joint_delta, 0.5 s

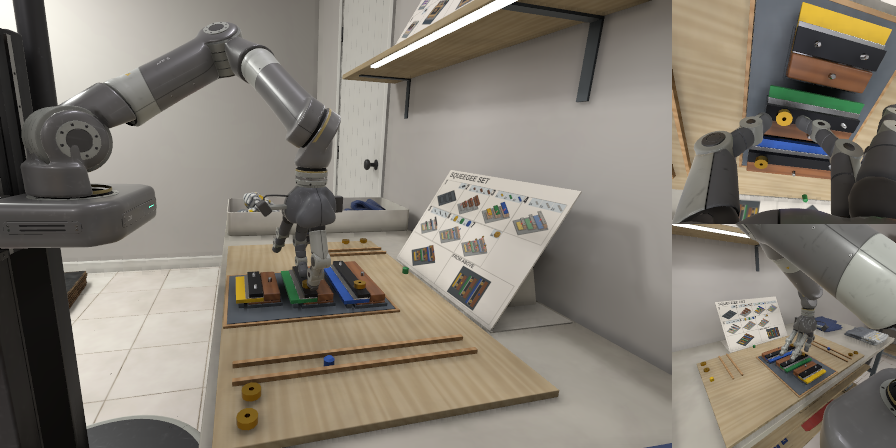R joints -41 54 -72 118 43 74 170, 512 -102 81, -1 5 -100, -26 96 5, 32, tips 0 -29 176, 30 124 157, 0 26 178, -30 125 157. Torso joints 734. Base. Camera 449 -776 341, 16 96 -23, 99 -16 4

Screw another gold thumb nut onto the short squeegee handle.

R599453518492436467146501t500500500i500500501m500500500r500500500 B500500500
